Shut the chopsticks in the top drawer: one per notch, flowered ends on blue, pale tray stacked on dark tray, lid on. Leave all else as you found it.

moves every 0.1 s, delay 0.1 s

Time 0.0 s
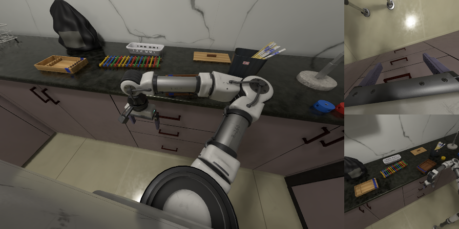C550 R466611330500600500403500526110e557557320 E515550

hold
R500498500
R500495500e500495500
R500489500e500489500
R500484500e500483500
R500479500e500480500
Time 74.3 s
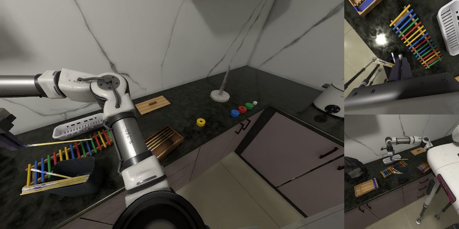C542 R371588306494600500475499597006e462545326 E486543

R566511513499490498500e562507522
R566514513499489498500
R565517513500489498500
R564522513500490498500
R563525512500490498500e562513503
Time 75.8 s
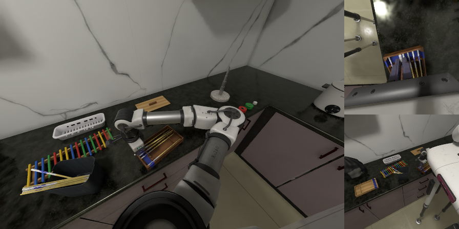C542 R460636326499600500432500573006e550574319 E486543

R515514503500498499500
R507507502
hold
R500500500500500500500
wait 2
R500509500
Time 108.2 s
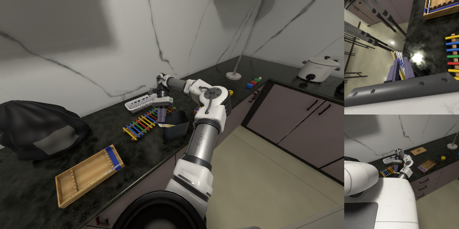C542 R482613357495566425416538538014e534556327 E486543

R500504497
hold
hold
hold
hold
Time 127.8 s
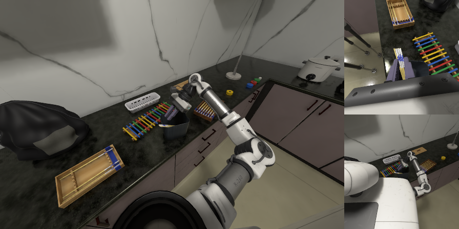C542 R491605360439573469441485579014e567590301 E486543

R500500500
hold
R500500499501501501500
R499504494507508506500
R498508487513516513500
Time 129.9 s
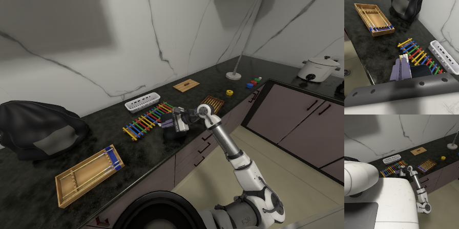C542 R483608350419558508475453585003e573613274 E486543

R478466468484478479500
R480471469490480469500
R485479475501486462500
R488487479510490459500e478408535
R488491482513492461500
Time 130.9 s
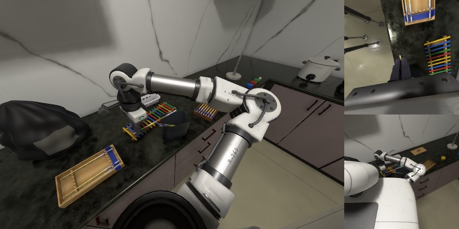C542 R455594324497600496430500572003e544545316 E486543

R440509471501501500500e442502536
R441514472e436511535
R442517472500501500500e435508528
R444521472500501500500e435504520
R445525473501501500500
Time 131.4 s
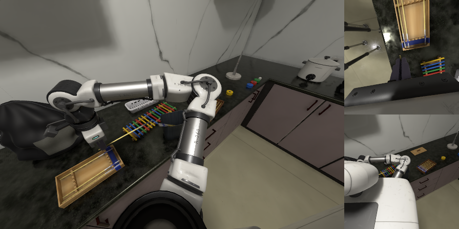C542 R422602307498600497432501573003e511547332 E486543

R447531475501501500500
R449535476501501500500
R452539477501501500500
R454542478
R457545480500501500500
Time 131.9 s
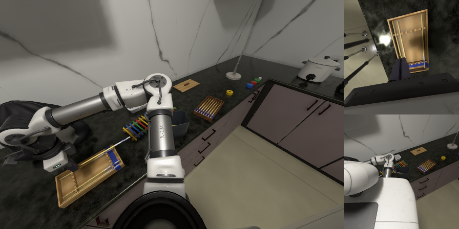C542 R398618295500600499433500574003e478551333 E486543

R461544482500501500500
R470536486
R479525491
R489514496
R495506498
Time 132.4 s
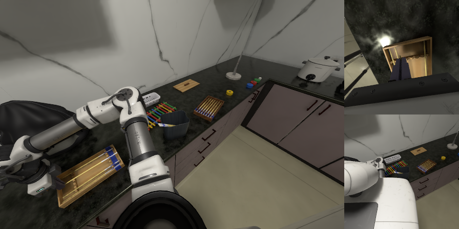C542 R382636288500600500433500575003e460560331 E486543

hold
hold
hold
R500509500
R499518500
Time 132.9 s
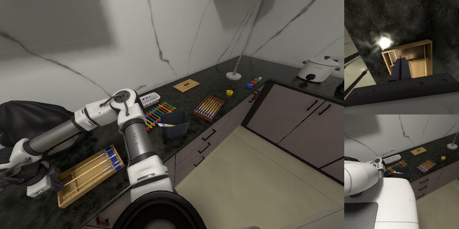C542 R381638287500600500434500575003e460561331 E486543

R499519500501500500500
R499514500
R500511499
R500510500500500500510
R501506500500500500506
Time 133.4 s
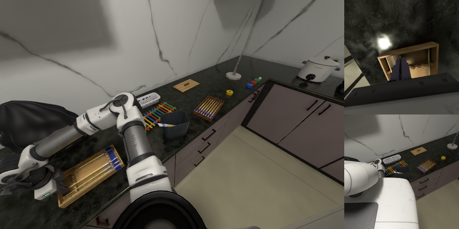C542 R381646287500600500434500575003e458565331 E486543

hold
R500500500
hold
hold
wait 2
R500486500
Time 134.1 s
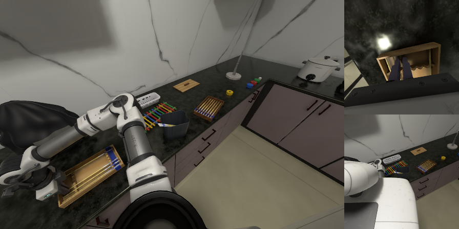C542 R381646287500600500434500575008e458565331 E486543

R502472501500500500506
R511460506
R521456512500501500500
R532454519501501501500
R539456523501501502500
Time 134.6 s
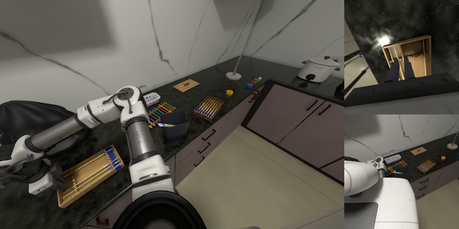C542 R389627292499600501434498575014e470554332 E486543

R544458525501501502500
R545459525501502501500e559492505
R547462527502502501500e560503504
R548465529502502501500e562504500
R550469529501501502500
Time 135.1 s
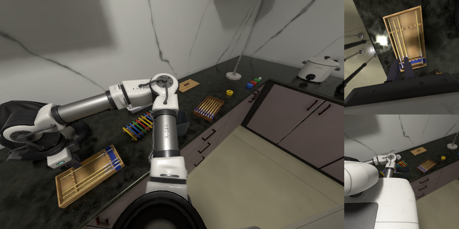C542 R413606306495600504437494577014e502549334 E486543

R552471530501501502500
R553475531502502502500
R554478531502502501500
R555482532501502501500e561505474
R556485533501501502500e559508470
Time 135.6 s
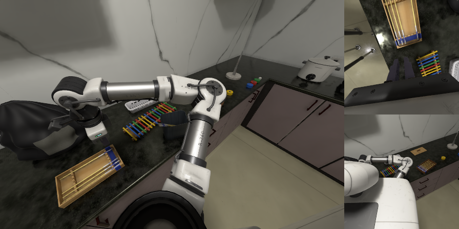C542 R440593322491599507439489578014e535551324 E486543

R557489533502501502500
R556491533502502502500
R556494533502502502500
R557495533502502502500
R557497533502502502500e533514466
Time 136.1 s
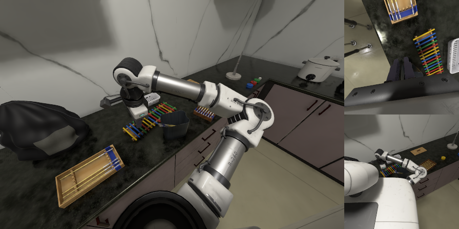C542 R467589337487599510441484579014e560561307 E486543

R553498531502502501500e527510469
R542499524502501501500e518508477
R529500517e512500482
R515500510501501500500e507492487
R506499504e503487491
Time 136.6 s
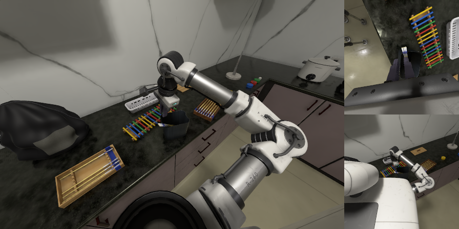C542 R489588350484598513443481580014e569563295 E486543

R502500501
hold
hold
hold
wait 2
R503513501493497510500
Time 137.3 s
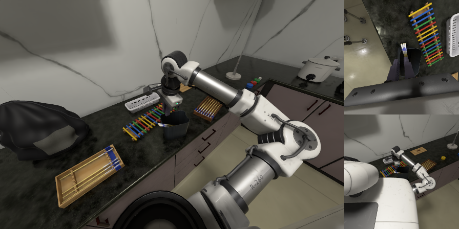C542 R490588351485598513444480581014e570561294 E486543

R507527501486495520500
R511537502482494526500
R512538502481494528500
R510532502483494525500
R508524502487495519500
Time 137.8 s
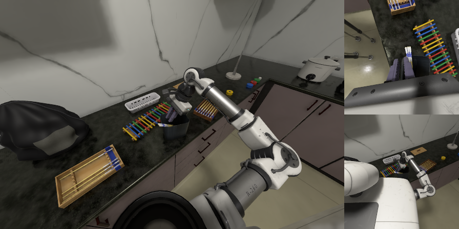C542 R495604352445582482444480581014e573590291 E486543

R505515501492497511500
R503507500496499505500
hold
R500500500500500500500
R500500500
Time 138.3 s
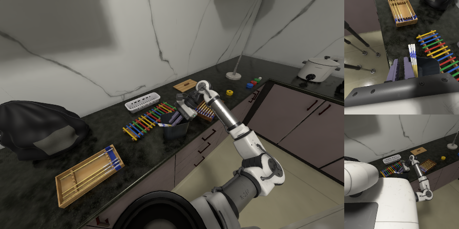C542 R496608352437574475444480580014e572597290 E486543

hold
R499500500501501501500
R495503500507508506500
R490506500513516512500
R487506500518522517500
R485505501521524520500
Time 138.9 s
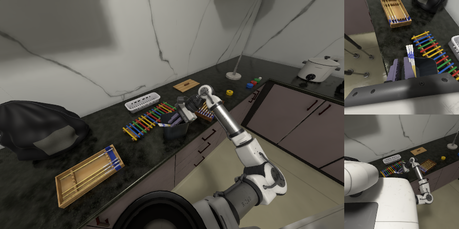C542 R494610352427568494460464584014e573610277 E486543

R486505501522525521500
R487504502520523519500
R486503504513515512500
R486505506506506505500
R488506506
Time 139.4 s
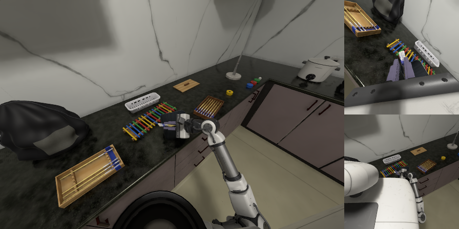C542 R486613354417538541505433574014e563636257 E486543

R491505504500500500486
hold
hold
R500500500
hold
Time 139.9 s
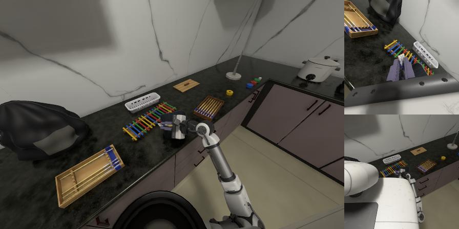C542 R483614355417538541506433574006e562637258 E486543

hold
hold
hold
R494491494497498498500
R488482487494494495500
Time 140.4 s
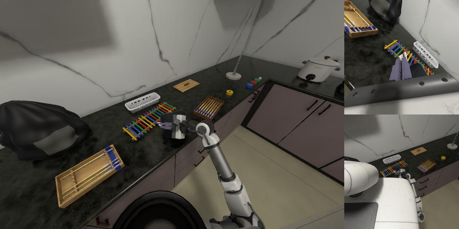C542 R483613354417540539504434575005e563635259 E486543

R483477478487485487500
R481477473480477480500
R480477471479475473500
R483479472483477468500
R487485476493483463500
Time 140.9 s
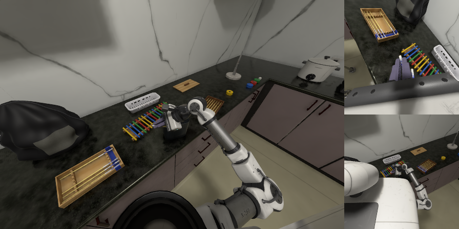C542 R473601341435575495455467583005e572598289 E486543

R491491482501489459500
R491494485505495459500
R489493487505503464500e461417533
R483495491502519477500
R478499495501535490500
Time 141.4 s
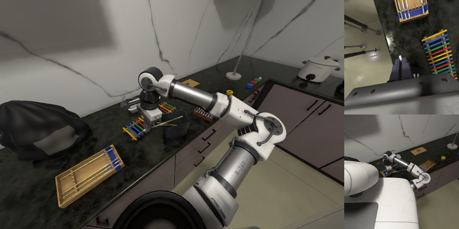C542 R468597333491599495440498580005e557555309 E486543

R476502497500543497500
R475503498500545499500e481480509
R474503498500545500500e480496516
R474505497500545500500e479504519
R475507497500545500500e477501517
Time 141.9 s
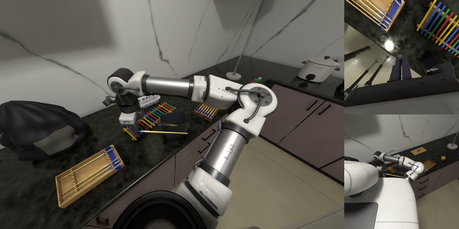C542 R454598331495600501521500598005e546547316 E486543

R475508497500545499500e476500517
R475510497500545499500e474507520
R474514497499545500500e474505518
R475518497499546500500e474497513
R475520496500546500500e473505515
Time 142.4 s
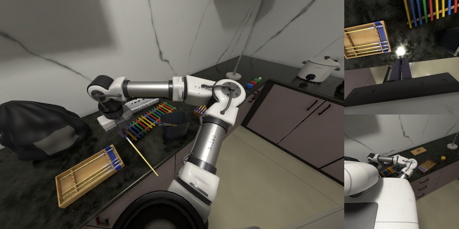C542 R441604330498600502581500558005e532548324 E486543

R475523496500545500500e473509515
R474527496499545500500e472504513
R475531496499545500500
R475535496499545501500
R475540496499545501500
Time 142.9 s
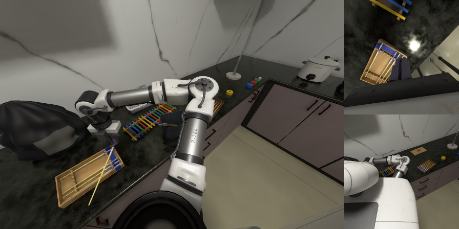C542 R427620327501600501596500472005e517550331 E486543

R475542497499543501500
R480535497500535501500
R486525498500525501500
R493514499500515500500
R497506500500507500500
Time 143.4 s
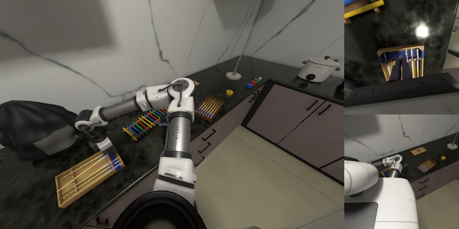C542 R418636326500600500567500426005e505554335 E486543

hold
R500500499
hold
R500500500
R500502501
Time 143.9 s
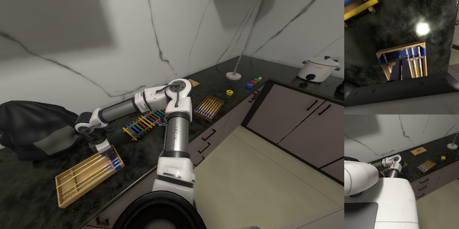C542 R417636326500600500566500425005e505554335 E486543

R500509501
R501516502
R501517501
R500514501
R500512500
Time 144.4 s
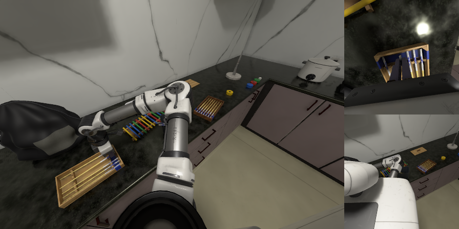C542 R418642326500600500566500425005e504557336 E486543

R500511500500500500510
R500507500500500500505
hold
R500500500500500500500
hold
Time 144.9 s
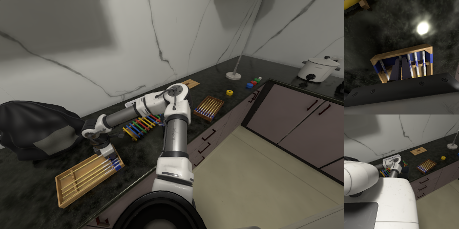C542 R418646327500600500566500425009e504559336 E486543

hold
hold
hold
R500486500
R501472501500498500504e506488496
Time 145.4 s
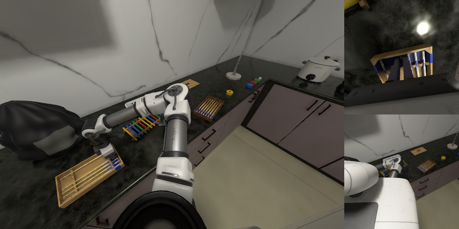C542 R418644327500600500566500425010e504558336 E486543

R507459504500489500500e516484494
R515453508501479500500e524482491
R522449513501468501500e532482488
R527449516501460501500e537488487
R529452517501456501500e537494487
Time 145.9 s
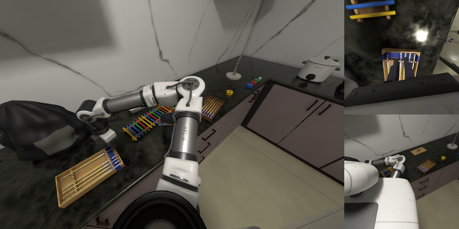C542 R426620332498600501592502460014e518549331 E486543

R529456517501455501500e534500488
R529462517501455501500
R529466517500456501500
R529471516500456502500
R529475516499456502500
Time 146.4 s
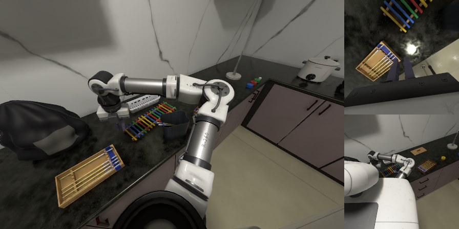C542 R441599340495600499592505538014e534551325 E486543

R530479516499455501500
R530483516499455501500e516507493
R529486516499455501500e515500491
R530488516499456501500e514491488
R530491516499456501500e512489488
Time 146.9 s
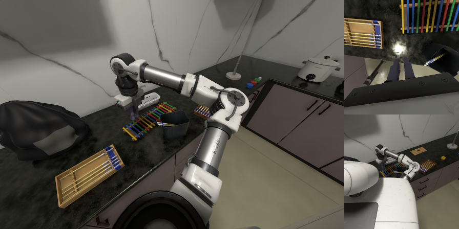C542 R459590349495600492529509595014e543554321 E486543

R530493516499455500500e510491490
R531495515498455500500e508490490
R531496516498455500500e507494492
R531497516498456500500e506494493
R529499516498457499500e504495495
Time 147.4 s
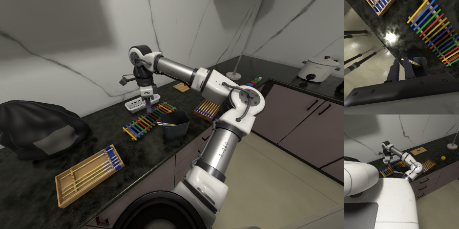C542 R475588358503599488452512587014e547550316 E486543

R524499513499465499500e504493494
R517499509499475500500e502490494
R510500505500486500500e501491495
R505500502500493500500
R501500501
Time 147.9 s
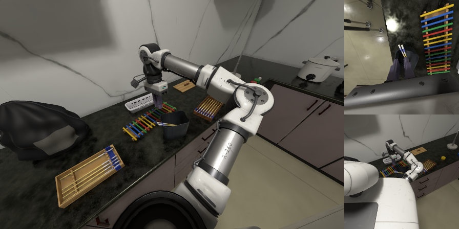C542 R481588361507599488426513566014e548547313 E486543

hold
hold
hold
R502513502491502507500
R505527505482503516500e507522504
R508537508476504522500e509533505
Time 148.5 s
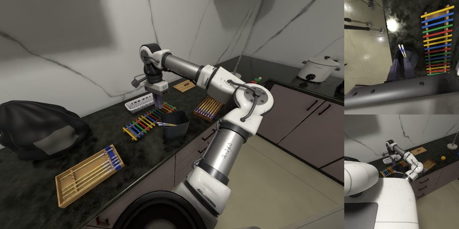C542 R482593362496597476426513566014e550552315 E486543

R509536508475505523500e506533506
R507531507478504520500e501534509
R505523506483503515500
R503514503490502509500
R502506501495501505500
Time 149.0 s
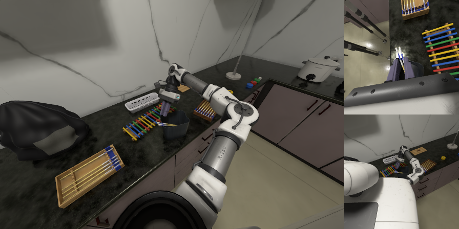C542 R485607366467578447426513566014e551568318 E486543

R501501500
hold
hold
R493504493495493497500e487488508
R486507486491487494500e475483516
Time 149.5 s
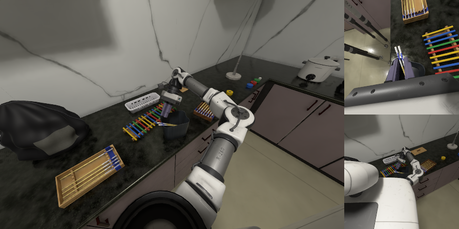C542 R485608365465575444425513565014e549567319 E486543

R486510485492489495500e479483512
R492511487e494492503
R497509490
R498507493500500500486
R498505496
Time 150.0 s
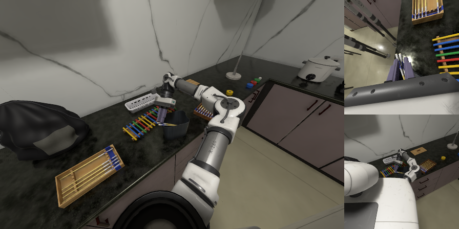C542 R480613359477571434419523554014e545563322 E486543

hold
hold
hold
hold
hold
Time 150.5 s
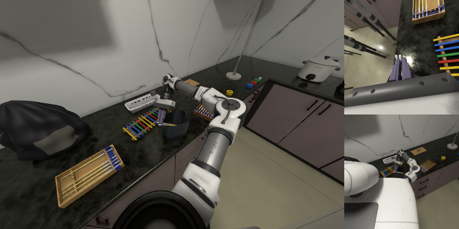C542 R480613358477571434419523554005e545564322 E486543

hold
R494489495501501501500
R486477488502502502500
R477465481506506504500
R471461477512510504500e519470476
R472467478522509497500e515460473
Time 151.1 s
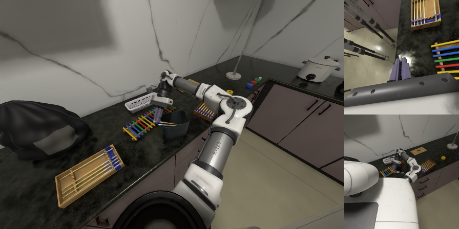C542 R472601351469576443423515562005e550555315 E486543

R477478482530506486500e508466479
R481486487533506478500e499477490
R482490490532511477500e491488502
R480493492521524483500e486496510
R477497493509536491500e484503515
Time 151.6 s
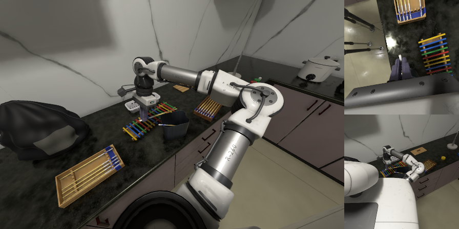C542 R462593344491599491436501577005e549544312 E486543

R476501494502543496500e483503515
R476503494501545498500e483500513
R476503493500546499500e483504514
R476505493500546500500e482504514
R476508493500546500500e480505515
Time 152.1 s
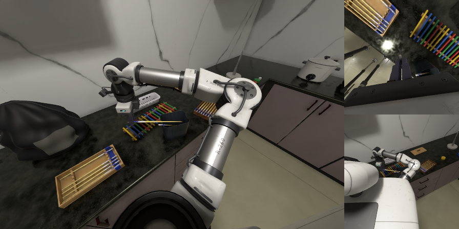C542 R448594340495600500517500599005e539546320 E486543

R476510493500546499500e478500513
R476512492499546499500e477504514
R476514493499546499500e477501512
R476518493499546500500e477508514
R476522493500546500500e476508513
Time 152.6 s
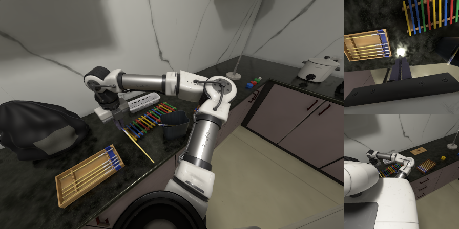C542 R437600337498600502580500561005e527548327 E486543

R476526493499546500500e476505511
R476529493499546500500
R476534492499546500500
R477539492499546500500
R477544492499546501500
